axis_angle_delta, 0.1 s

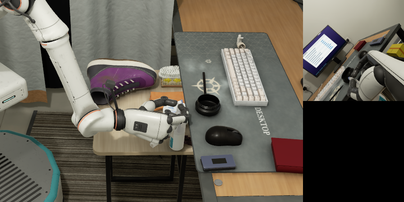R 606 443 182, 0 99 -13, 100 0 -3, 0, tips 24 51 155, 26 79 158, 9 64 89, -14 60 79, -31 60 72. Camera 1270 -477 1097, -51 60 -62, 74 67 4

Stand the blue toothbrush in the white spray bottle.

gripper: 0.3; thumb: 0.0 -0.3 0.0; index: 0.0 0.3 0.0; middle: 0.0 0.0 0.0; ring: 0.0 0.0 0.0; little: 0.1 0.0 0.0
